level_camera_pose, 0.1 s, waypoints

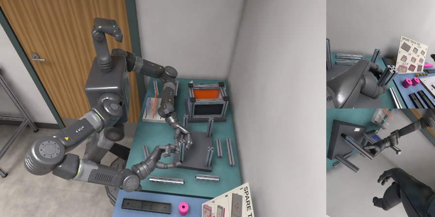R 38 774 488, 100 0 2, -2 1 100, 43, tips 15 17 124, 24 75 125, 6 76 125, -10 40 66, -22 39 59. L 71 910 629, -11 53 -84, -99 0 14, 20, tips 14 -29 124, 24 -63 126, 6 -64 126, -10 -43 56, -22 -41 50. Base. Camera 1904, -2 70 71, 100 3 0
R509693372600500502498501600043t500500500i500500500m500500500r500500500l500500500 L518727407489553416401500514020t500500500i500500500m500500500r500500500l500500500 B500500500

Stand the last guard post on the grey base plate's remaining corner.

Rt499500500 L518729407488553416401501515006t503482494i499508498m500510496r500500501l501501501
